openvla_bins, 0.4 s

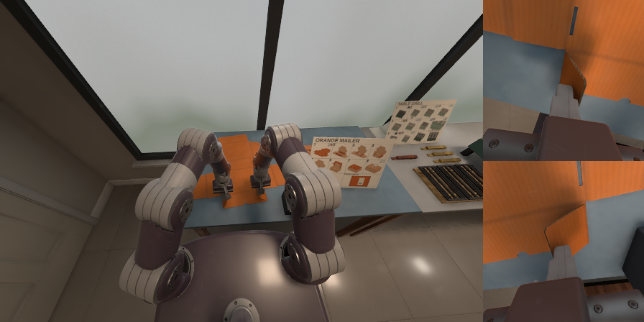R 98 168 870, 5 72 69, 99 -14 8, 0. L -96 192 851, -5 72 69, 98 -8 16, 0. Base. Camera 859, 0 -60 -80

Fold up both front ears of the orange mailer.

114 146 148 128 133 124 0 142 142 151 128 122 130 0 128 128 128
